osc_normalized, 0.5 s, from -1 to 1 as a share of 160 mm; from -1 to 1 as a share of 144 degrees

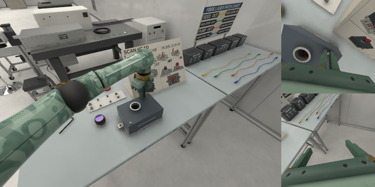R 431 -566 188, 72 -26 -65, -34 -94 0, 110. L 581 25 98, 1 1 -100, 79 -61 1, 9. Base. Camera 143 6 531, 72 5 -69, 7 -100 0

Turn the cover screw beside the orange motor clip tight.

[0.000, 0.000, 0.000, 0.000, 0.000, 0.000, -0.99, 0.003, 0.003, 0.000, 0.004, 0.001, -0.226, 1.00, 0.000, 0.000, 0.000]
